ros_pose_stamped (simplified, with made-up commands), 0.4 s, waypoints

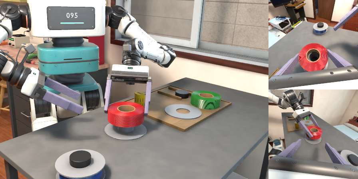R 559 -81 115, 13 86 -50, 99 -15 0, 109. L 586 77 75, 64 -35 -69, -48 -88 0, 122. Base. Camera 1381 -262 443, -86 40 -32, 41 91 4
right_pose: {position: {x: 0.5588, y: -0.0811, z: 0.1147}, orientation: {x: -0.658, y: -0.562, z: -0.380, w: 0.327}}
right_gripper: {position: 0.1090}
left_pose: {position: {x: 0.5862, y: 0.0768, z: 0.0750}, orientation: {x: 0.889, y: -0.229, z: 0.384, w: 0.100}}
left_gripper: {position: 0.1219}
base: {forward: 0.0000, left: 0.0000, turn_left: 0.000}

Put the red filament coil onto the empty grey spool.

right_pose: {position: {x: 0.5589, y: -0.0813, z: 0.1146}, orientation: {x: -0.658, y: -0.562, z: -0.380, w: 0.327}}
left_pose: {position: {x: 0.5856, y: 0.0766, z: 0.0429}, orientation: {x: 0.889, y: -0.229, z: 0.384, w: 0.100}}
left_gripper: {position: 0.1140}
